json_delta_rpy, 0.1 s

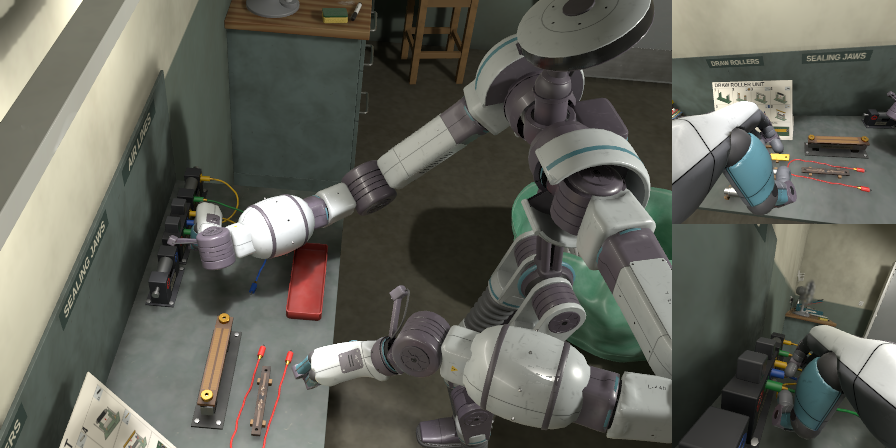R 806 -225 71, 32 -43 -84, -23 -90 37, 11, tips 23 36 133, 26 81 135, 9 54 92. L 526 417 317, 10 -43 -90, -98 -21 -1, 12, tips 24 -35 133, 26 -81 135, 9 -55 92. Base. Camera 654 1234 1464, -11 -72 -68, -99 10 5

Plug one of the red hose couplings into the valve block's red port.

{"right": {"position": {"x": -10.9, "y": -1.5, "z": 10.3}, "rotation": {"roll": 0.6, "pitch": -0.1, "yaw": 2.2}, "grip": 0.09}, "left": {"position": {"x": 4.7, "y": -14.4, "z": -14.4}, "rotation": {"roll": 0.0, "pitch": 0.0, "yaw": -2.8}}}
